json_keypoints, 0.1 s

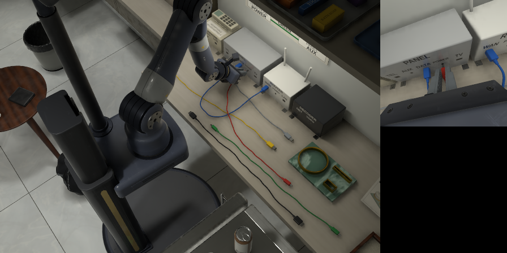R 545 112 58, 77 6 -64, 7 -100 0, 11. Camera -165 -816 1418, 24 51 -83, 84 -54 -9
{"arm": {"points": [452.6, 105.2, 134.9, 543.6, 127.4, 58.2, 545.8, 96.9, 58.2]}}

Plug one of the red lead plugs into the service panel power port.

{"arm": {"points": [458.9, 105.8, 135.2, 550.2, 122.7, 58.6, 551.7, 102.8, 58.5]}}
